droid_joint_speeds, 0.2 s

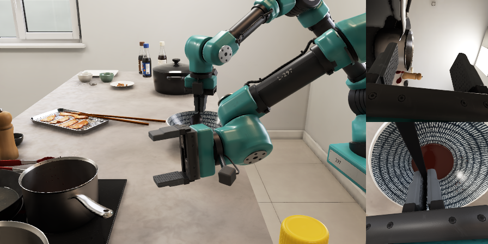R joints -14 38 90 -24 60 144, 671 -180 114, -1 -3 -100, -90 44 0, 6. L joints -4 44 88 21 -45 48, 848 287 165, 98 18 -4, 6 -10 99, 80. Camera 894 869 445, -15 -93 -34, -99 16 0

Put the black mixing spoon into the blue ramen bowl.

[0.03, -0.05, 0.18, -0.09, -0.05, 0.07, 1.00, 0.00, 0.00, 0.00, 0.00, 0.00, 0.00, 0.15]
